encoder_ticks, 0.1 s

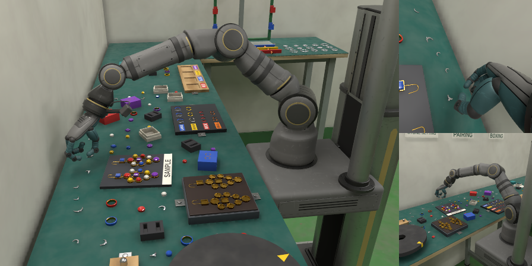R joints 19 43 35 70 -6 39 -28, 636 84 42, 0 0 -100, 84 54 0, 5, tips 15 27 90, 15 52 92, 5 37 62. Torso joints 396. Base. Camera 448 901 504, -11 -89 -45, -99 12 0
2269,2538,2442,2849,1975,2495,1728,5,15,27,90,15,52,92,5,37,62,396,0,0,2048

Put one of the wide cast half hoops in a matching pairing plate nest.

2286,2572,2451,2847,1977,2482,1682,6,15,27,90,15,53,91,5,37,62,396,0,0,2048
